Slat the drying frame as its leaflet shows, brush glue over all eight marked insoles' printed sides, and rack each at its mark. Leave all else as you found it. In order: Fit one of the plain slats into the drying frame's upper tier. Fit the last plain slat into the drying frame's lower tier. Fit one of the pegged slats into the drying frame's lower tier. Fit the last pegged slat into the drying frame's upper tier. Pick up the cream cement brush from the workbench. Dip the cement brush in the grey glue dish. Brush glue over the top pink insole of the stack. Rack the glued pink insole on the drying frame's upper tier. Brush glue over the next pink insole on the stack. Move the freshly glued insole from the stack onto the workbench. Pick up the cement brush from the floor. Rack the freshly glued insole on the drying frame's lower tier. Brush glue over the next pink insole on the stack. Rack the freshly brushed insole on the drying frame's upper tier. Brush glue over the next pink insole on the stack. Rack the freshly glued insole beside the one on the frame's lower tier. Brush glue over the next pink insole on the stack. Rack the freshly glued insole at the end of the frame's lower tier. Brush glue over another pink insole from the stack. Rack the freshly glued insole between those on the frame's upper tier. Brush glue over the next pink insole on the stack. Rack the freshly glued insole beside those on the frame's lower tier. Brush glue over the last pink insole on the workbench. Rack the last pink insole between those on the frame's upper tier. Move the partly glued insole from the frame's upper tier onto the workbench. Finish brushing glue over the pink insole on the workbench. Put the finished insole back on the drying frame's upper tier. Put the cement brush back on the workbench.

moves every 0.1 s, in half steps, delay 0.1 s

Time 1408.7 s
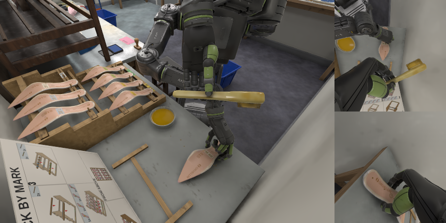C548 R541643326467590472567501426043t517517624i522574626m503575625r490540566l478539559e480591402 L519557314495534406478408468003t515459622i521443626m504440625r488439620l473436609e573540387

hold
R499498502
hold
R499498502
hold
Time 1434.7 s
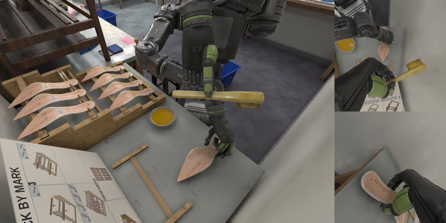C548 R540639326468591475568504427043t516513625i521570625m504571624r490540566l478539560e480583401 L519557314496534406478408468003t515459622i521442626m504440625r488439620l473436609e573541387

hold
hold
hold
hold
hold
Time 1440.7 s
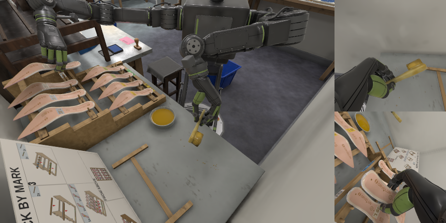C548 R389589392465590472570505429043t516513625i521570625m504571624r490540566l478539560e424570477 L523606333471590467412488545003t515459622i521442626m504440625r488439620l473436609e589552376

R412506556e502486486 L504542517507530477500
R420520552 L505542515507528477500
R431532546 L505542515507528477500
R455544530 L504544517507528477500
R480542514500502503500 L502546515506528478500
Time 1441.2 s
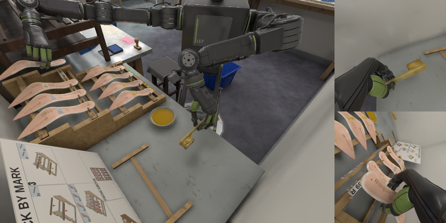C548 R369596404465590472570505429043t516513625i521570625m504571624r490540566l478539560e424569473 L524618338485597480426503568003t515459622i521442626m504440625r488439620l473436609e587555375

R496526507 L504554514506526481500
L504564514506520484500
L503558508502512491500
L503548503
L502526501
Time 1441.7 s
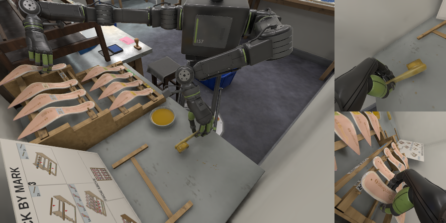C548 R368600405464589473569506428043t516513625i521570625m504571624r490540566l478539560e424571475 L524634340495599485439509578003t515459622i521442626m504440625r488439620l473436609e584562375

hold
hold
hold
hold
L503498500
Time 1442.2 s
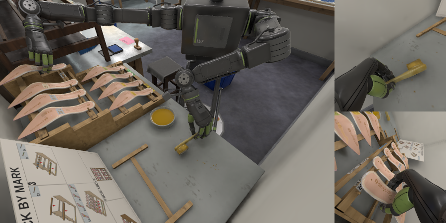C548 R368600405464589473569506428043t516513625i521570625m504571624r490540566l478539560e424571475 L524635340494599485438509578003t515459622i521442626m504440625r488439620l473436609e584563375

R506496500 L504498498
R507496501
hold
hold
hold
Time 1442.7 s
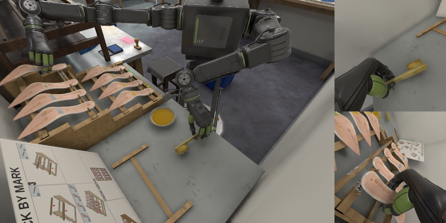C548 R368600405464589473569506428043t516513625i521570625m504571624r490540566l478539560e424571475 L524635340494599485438509578003t515459622i521442626m504440625r488439620l473436609e584563375

hold
hold
hold
hold
hold
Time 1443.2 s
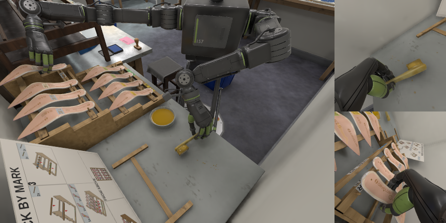C548 R368600405464589473569506428043t516513625i521570625m504571624r490540566l478539560e424571475 L524635340494599485438509578003t515459622i521442626m504440625r488439620l473436609e584563375

hold
hold
hold
R504512501503500500500
R506528502
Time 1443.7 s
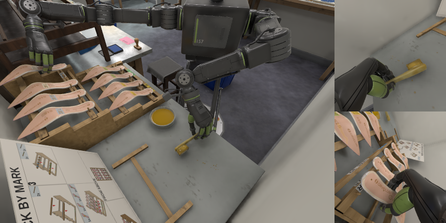C548 R368601405464590474569506428043t516513625i521570625m504571624r490540566l478539560e424571475 L525635340494599485438509578003t515459622i521442626m504440625r488439620l473436609e584563375

R504534501503500500500
R502532504
R504526501
R504516501
hold
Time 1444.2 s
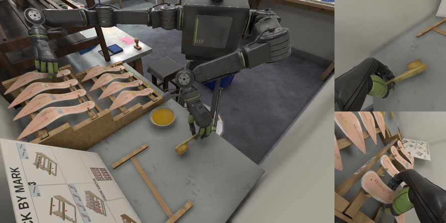C548 R368610405465590475569507428043t516513625i521570625m504571624r490540566l478539560e424573477 L524635340494599485438509578003t515459622i521442626m504440625r488439620l473436609e584563375

R503498503
hold
hold
hold
hold
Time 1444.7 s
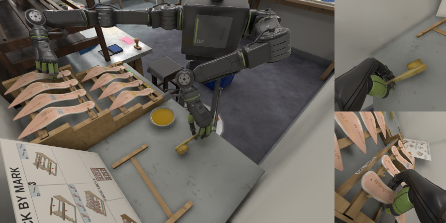C548 R368610405465590475569507428043t516513625i521570625m504571624r490540566l478539560e424573477 L525635340494599485438509578003t515459622i521442626m504440625r488439620l473436609e584563375

Rt498490499i500510500m500509500
Rt497485498i499511500
Rt497484498i498512500m501508499
Rt499495499i500512500m500510500
Rt500506500i501506500m500507501
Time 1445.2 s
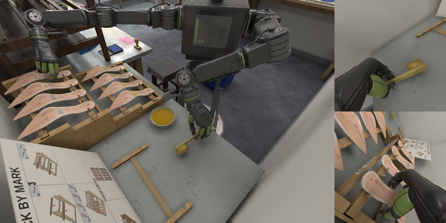C548 R368610405465590475569507428068t513498624i519583625m504581623r490540566l478539560e424573477 L524635340494599485438509578003t515459622i521442626m504440625r488439620l473436609e584563375

Rt501511501i502502501m500504502
Rm500500501
Rt501505500
Rt500503500i500499500
hold
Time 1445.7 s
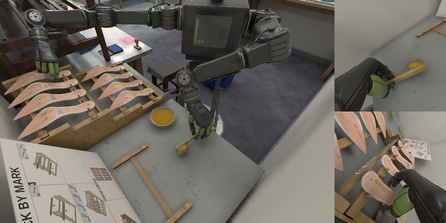C548 R368610405465590475569507428060t514510624i521585626m504585625r490540566l478539560e424573477 L524635340494599485438509578003t515459622i521442626m504440625r488439620l473436609e584563375

Rt500501500
hold
hold
hold
hold
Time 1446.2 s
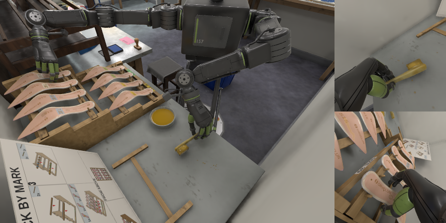C548 R368610405465590475569507428059t514511624i521584626m504585625r490540566l478539560e424573477 L524635340494599485438509578003t515459622i521442626m504440625r488439620l473436609e584563375

R503472503 L502504501501498498500e493520499
R506446502 L500512500503496497500e490532499
R524426500 L503516500e490530499
R545422500 L502514501e496524499
R572440502 L503510503e498520499
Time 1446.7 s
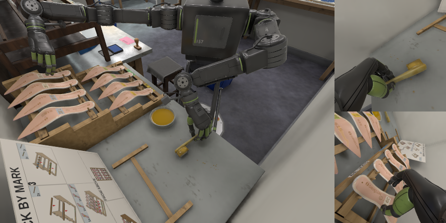C548 R373596405464590475569507428059t514511624i521584626m504585625r490540566l478539560e424570479 L524639340496599486437509577003t515459622i521442626m504440625r488439620l473436609e583569374

R597464502 L503508503e497516500
R608480501 L502506501e497514500
R608482498 L502502501
R609482497
R608484498 L503502500
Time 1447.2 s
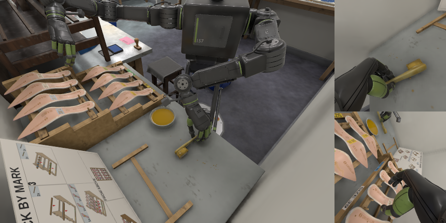C548 R400590405463590475569508428059t514511624i521584626m504585625r490540566l478539560e426572494 L524641340496599486437509577003t515459622i521443626m504440625r488439620l473436609e584572374

R609482500
R608482501500498497500
R595484501
R579486500
R554490499
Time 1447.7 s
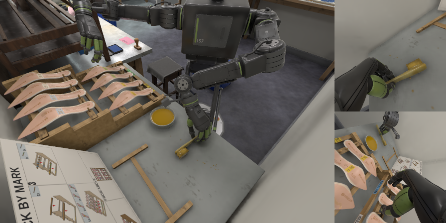C548 R426586404464590475569508428059t514511624i521584626m504585625r490540566l478539560e427572498 L524641340496599486437509577003t515459622i521442626m504440625r488439620l473436609e583572374

R530494499
R513496501
hold
hold
hold
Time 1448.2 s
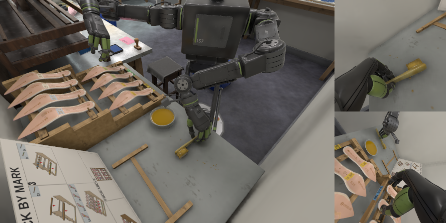C548 R429585404464590475569507428059t514511624i521584626m504585625r490540566l478539560e427572497 L524641340496599486437509577003t515459622i521442626m504440625r488439620l473436609e583572374

hold
hold
hold
hold
hold
